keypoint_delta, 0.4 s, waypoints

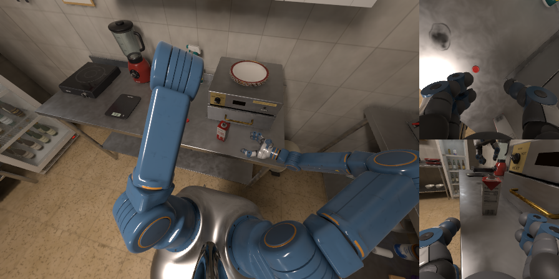R 211 642 369, -81 21 55, 56 0 83, 85, tips 0 -55 116, 15 53 117, -15 53 117. L -138 553 592, 3 94 34, 74 -25 62, 43, tips 0 34 115, 15 -32 117, -15 -32 117. Camera 730, 0 85 52, 100 0 0

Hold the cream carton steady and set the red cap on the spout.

R499500500498500496503499504t500499500i500500500m500500500 L497505513486506494498500492t500500500i500500500m500500500
